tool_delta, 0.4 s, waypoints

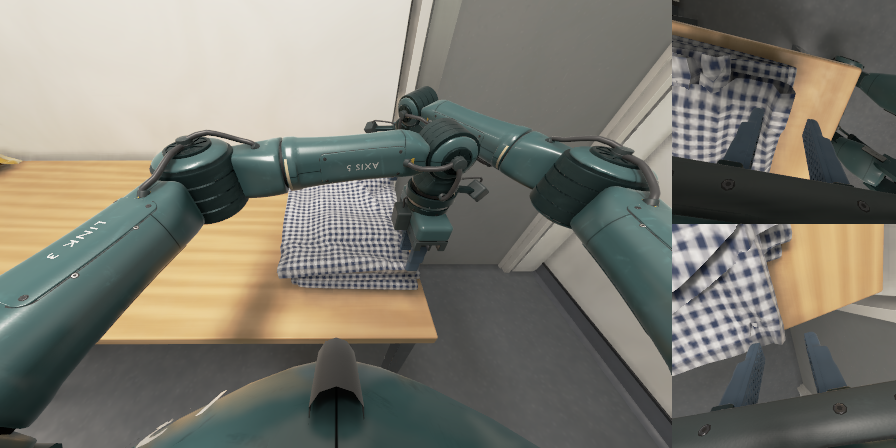R 162 338 589, -1 91 41, 0 -41 91, 40. L 138 342 281, -1 100 -1, 0 -1 -100, 40. Base. Head 0 43. Camera 1278, 0 68 73, 100 0 0

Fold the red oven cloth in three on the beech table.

R490495475503498513500 L496502482501500489500 B500500500
